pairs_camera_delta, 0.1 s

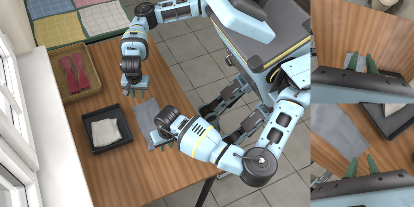R -76 -37 1317, 7 55 83, -99 -7 13, 30. L 42 166 1140, 1 56 83, -92 32 -21, 25. Base. Camera 1148, 0 -56 -83

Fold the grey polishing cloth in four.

R: position x=+1 y=+0 z=+0 rotation rx=+0.0 ry=+1.4 rz=+2.1 | L: position x=+0 y=+0 z=+0
